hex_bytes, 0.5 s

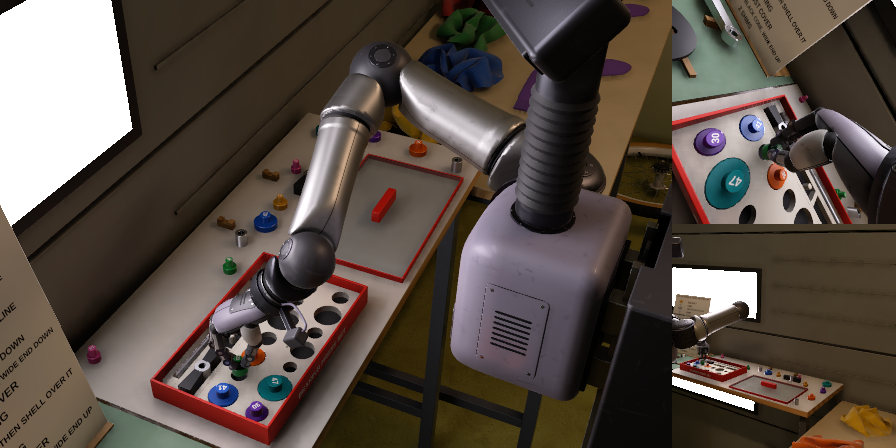R -131 863 811, 0 100 0, -99 0 12, 4, tips 13 29 104, 19 44 105, 5 48 106, -9 35 50. Base. Camera 914, 0 61 79, 100 0 0

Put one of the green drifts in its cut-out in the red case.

8078088957D57F9800FFF7F17F680A80180E804800800800800800800800800800
